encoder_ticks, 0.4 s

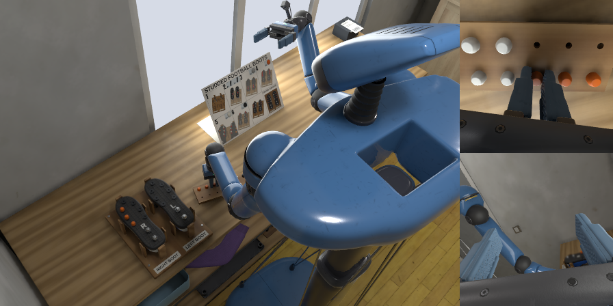R joints 17 47 80 117 -110 148, 565 -167 1445, -26 96 13, 93 29 -24, 94. L joints -16 16 66 0 -82 -7, 507 94 830, 0 0 -100, 39 92 0, 15. Torso joints 809. Base. Camera -356 683 2388, 49 -38 -79, -57 -82 4
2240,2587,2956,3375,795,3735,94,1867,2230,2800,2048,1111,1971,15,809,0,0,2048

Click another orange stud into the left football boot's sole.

2240,2587,2956,3375,795,3735,94,1867,2226,2817,2048,1097,1971,0,809,0,0,2048
